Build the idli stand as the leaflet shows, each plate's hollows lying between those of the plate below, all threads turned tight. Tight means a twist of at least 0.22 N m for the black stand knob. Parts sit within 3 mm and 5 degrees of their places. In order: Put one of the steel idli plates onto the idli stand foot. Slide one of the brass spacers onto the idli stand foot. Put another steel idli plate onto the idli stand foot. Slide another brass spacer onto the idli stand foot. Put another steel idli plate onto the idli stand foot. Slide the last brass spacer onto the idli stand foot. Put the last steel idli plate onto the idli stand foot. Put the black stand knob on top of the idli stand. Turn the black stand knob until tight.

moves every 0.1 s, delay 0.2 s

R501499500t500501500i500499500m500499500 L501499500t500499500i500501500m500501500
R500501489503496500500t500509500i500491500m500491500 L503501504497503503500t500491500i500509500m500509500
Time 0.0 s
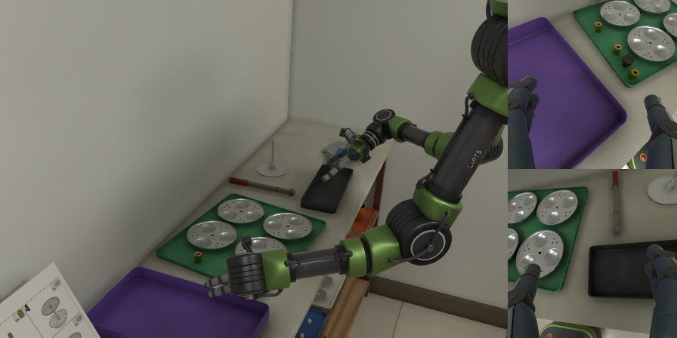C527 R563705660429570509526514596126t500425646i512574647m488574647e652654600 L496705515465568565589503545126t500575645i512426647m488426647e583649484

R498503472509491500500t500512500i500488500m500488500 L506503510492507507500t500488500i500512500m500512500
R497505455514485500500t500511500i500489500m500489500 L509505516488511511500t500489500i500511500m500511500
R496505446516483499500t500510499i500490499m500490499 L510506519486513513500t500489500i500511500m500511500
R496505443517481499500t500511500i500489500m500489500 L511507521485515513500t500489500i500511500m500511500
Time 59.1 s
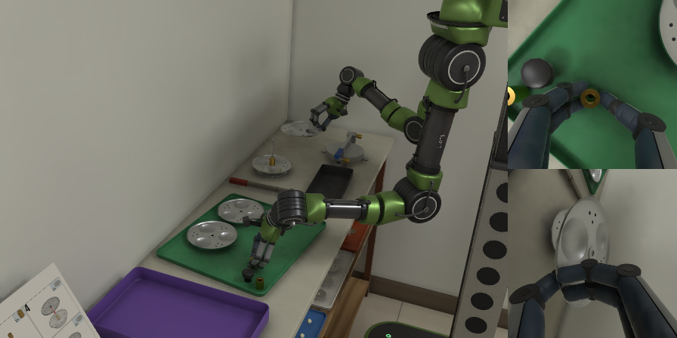C527 R553698744419542460462409482000t500472647i512477614m488478615e646682700 L504734576463593495487500599012t500515645i512486647m488485646e611685580

hold
hold
R504498503 L501480501
R506497505 L502463506500501500500
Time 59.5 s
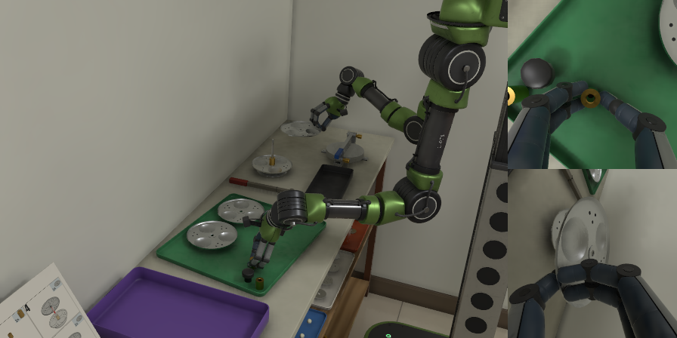C527 R553698744419542460462409482000t500472647i512477614m488478615e646682700 L504734576463593495487500599012t500515645i512486647m488485646e611685580

R506497505 L504456524500503501500
L507462545500505500500
L509471561500507500500t500492497i500508497m500506498
R502499501 L509476569500507500500t500491497i500509497
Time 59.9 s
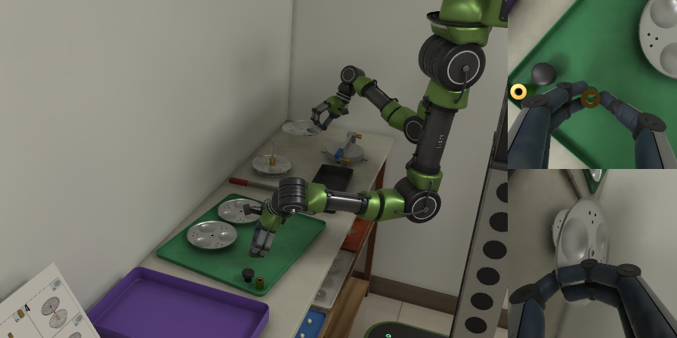C527 R554698745419542460462409482000t500472647i512477614m488478615e646682701 L504724580463593496488500599012t500515645i512486647m488485646e611685580

L510478572501508500500t500490497i500510497m500507498
L510479573501508500500
L510479572501508500500t500490496
L510479572501508500500i500510496
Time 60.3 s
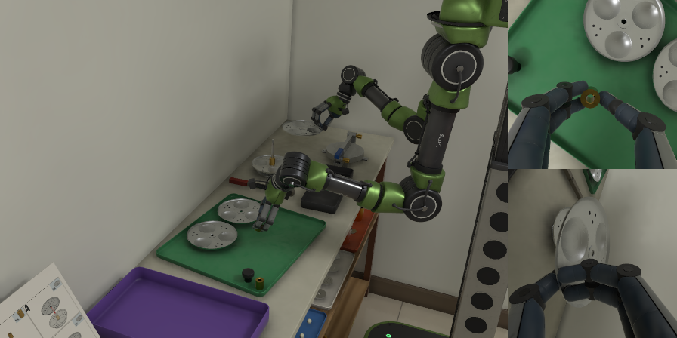C527 R555698745419542460462409482000t500472647i512477614m488478615e646682701 L508716604463593498497501600011t500514645i512486647m488486646e613685582

L510479572501508500500
L510479573501508500500
L510480573501508500500
L510479573501508501500
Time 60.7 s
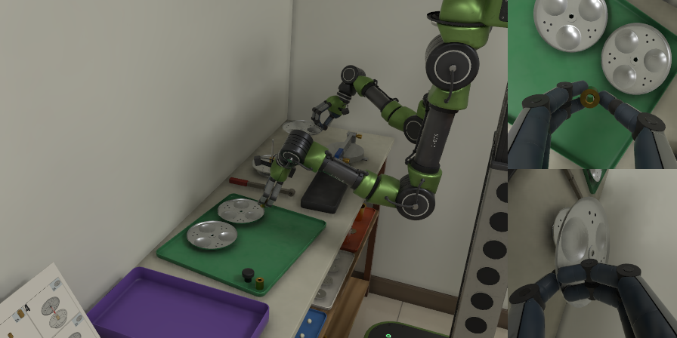C527 R555698745419542460462409482000t500472647i512477614m488478615e646682701 L511710624463593501505501600011t500514645i512486647m488485646e611685583

L511479572501508500500
L510479572501508500500
L510479572501509500500
L510479572501509500500
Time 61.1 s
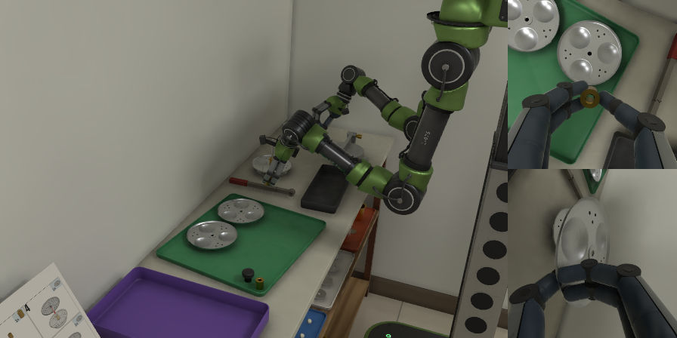C527 R555698746419542460462409482000t500472647i512477614m488478615e646682701 L515704647463593505513500599011t500514645i512486647m488485646e605684588

L510479572500508500500
L510479572500508500500
L511479572501508500500
L511479572501508500500
